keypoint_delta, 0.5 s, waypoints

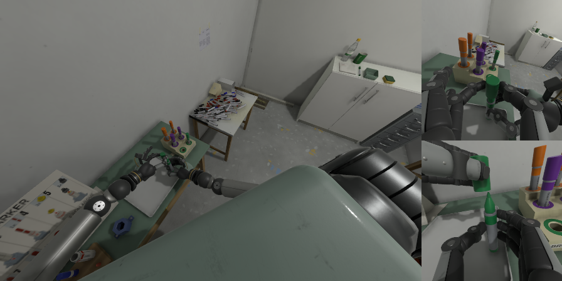R -225 726 342, -85 24 46, 49 10 86, 15, tips 0 -17 144, 23 15 146, 0 16 146, -23 15 146. L -248 639 349, 44 36 82, 90 -14 -42, 18, tips 0 19 145, 23 -77 145, 0 -16 146, -23 -77 146. Base. Camera 805, 0 82 57, 100 0 0

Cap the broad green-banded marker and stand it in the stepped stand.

R500507499508501512493498487t500526486i500486494m500486494r500485494 L506506503484503506511498493t500487496i500500500m500520491r500500500 B500500500
